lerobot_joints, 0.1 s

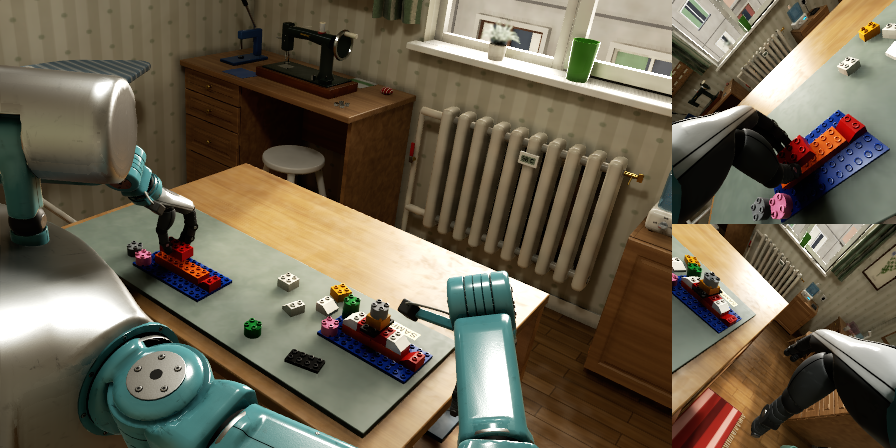R joints 116 87 -92 119 -103 70 -146, 480 -403 163, 0 0 -100, 100 0 0, 96, tips 15 -12 123, 21 106 124, 4 106 125. L joints 86 64 -76 120 53 -75 62, 530 275 77, 0 0 -100, -100 -5 0, 26, tips 15 -25 124, 22 -66 125, 5 -66 126. Torso joints 234. Camera -209 -617 750, 73 50 -47, 61 -79 9
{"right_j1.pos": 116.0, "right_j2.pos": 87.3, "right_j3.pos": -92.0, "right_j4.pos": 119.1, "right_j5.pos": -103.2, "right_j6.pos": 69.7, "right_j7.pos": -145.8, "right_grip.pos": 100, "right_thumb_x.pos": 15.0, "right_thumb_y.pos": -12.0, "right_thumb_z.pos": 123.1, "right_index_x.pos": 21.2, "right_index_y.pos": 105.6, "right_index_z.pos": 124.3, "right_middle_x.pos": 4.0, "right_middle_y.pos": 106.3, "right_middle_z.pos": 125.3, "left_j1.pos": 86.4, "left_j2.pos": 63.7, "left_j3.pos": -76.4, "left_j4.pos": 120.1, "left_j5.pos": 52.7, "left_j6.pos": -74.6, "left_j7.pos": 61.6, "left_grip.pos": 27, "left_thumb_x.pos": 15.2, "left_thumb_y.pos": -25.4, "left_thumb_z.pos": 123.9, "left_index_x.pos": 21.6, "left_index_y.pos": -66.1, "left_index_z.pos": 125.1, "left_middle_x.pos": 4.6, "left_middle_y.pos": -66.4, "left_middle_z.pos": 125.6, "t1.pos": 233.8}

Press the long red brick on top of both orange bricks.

{"right_j1.pos": 116.0, "right_j2.pos": 87.3, "right_j3.pos": -92.0, "right_j4.pos": 119.2, "right_j5.pos": -103.2, "right_j6.pos": 69.7, "right_j7.pos": -145.8, "right_grip.pos": 100, "right_thumb_x.pos": 15.0, "right_thumb_y.pos": -12.0, "right_thumb_z.pos": 123.1, "right_index_x.pos": 21.2, "right_index_y.pos": 105.6, "right_index_z.pos": 124.3, "right_middle_x.pos": 4.0, "right_middle_y.pos": 106.3, "right_middle_z.pos": 125.3, "left_j1.pos": 85.3, "left_j2.pos": 61.8, "left_j3.pos": -76.9, "left_j4.pos": 120.3, "left_j5.pos": 50.8, "left_j6.pos": -74.6, "left_j7.pos": 62.5, "left_grip.pos": 11, "left_thumb_x.pos": 18.0, "left_thumb_y.pos": -49.9, "left_thumb_z.pos": 116.2, "left_index_x.pos": 20.1, "left_index_y.pos": -50.6, "left_index_z.pos": 120.3, "left_middle_x.pos": 4.1, "left_middle_y.pos": -57.6, "left_middle_z.pos": 122.5, "t1.pos": 233.8}
